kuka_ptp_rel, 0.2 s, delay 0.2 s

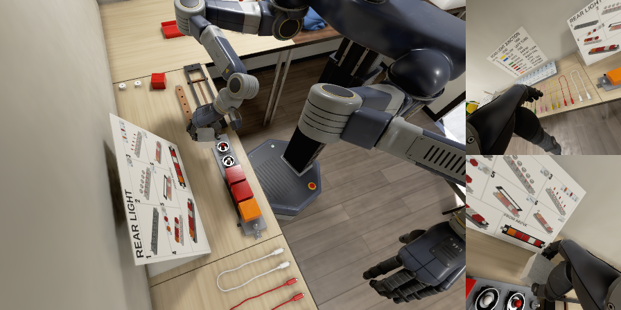R joints 29 93 -98 110 55 -97 114, 469 -122 125, 0 0 -100, 85 -53 0, 52, tips 15 13 124, 23 80 125, 6 80 125, -10 42 56, -22 42 51. L joints -5 110 74 101 -75 -106 -92, 401 438 300, 0 0 -100, -100 0 0, 96, tips 15 12 123, 21 -106 124, 4 -106 125, -13 -107 122, -28 -104 102. Torso joints 541. Base. Camera 693 272 792, -33 -36 -87, -79 61 4

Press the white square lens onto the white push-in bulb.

R: PTP_REL {A1 -2.81, A2 -1.28, A3 -1.13, A4 0.42, A5 -1.86, A6 1.76, A7 -1.27}
R: GRIP(37.6)
L: PTP_REL {A1 0.01, A2 -0.09, A3 0.09, A4 0.08, A5 0.08, A6 0.05, A7 -0.08}
SET_torso({t1 0.8})
